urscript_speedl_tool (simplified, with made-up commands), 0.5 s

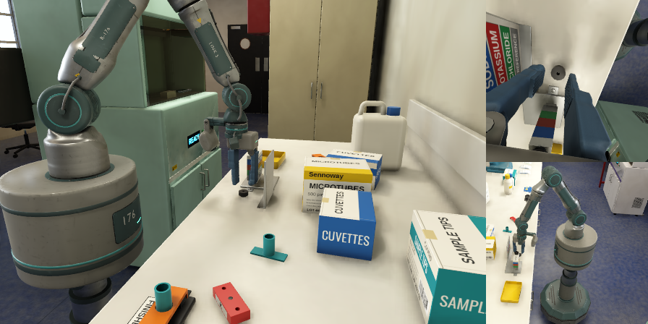R -18 349 943, 0 100 0, -93 0 37, 39. Camera 399, 0 30 95, 100 1 0

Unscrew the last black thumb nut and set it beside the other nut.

speedl(in_tool([-0.039, -0.018, -0.131, -0.01, -0.01, 2.16]), a=5)
rq_move(145)
